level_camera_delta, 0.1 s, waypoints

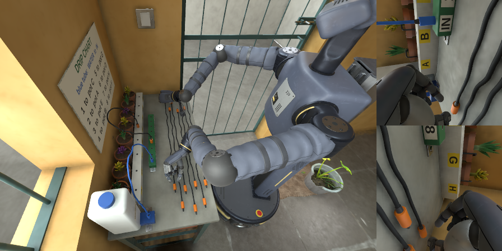R -109 713 839, -13 64 76, -99 -1 -17, 8, tips 15 30 124, 15 64 125, 6 43 74, -10 40 66, -21 39 60. L -20 713 307, 11 64 -76, 99 0 15, 8, tips 15 -30 124, 15 -63 125, 7 -43 74, -10 -40 66, -21 -40 59. Base. Camera 751, 4 75 66, 100 -6 0

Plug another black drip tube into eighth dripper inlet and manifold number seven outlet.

R500506500500500500501t500500500i500500500m500500500r500500499l500500500 L502514492500500500500t500500500i500500500m500500499l500500500 B500500500
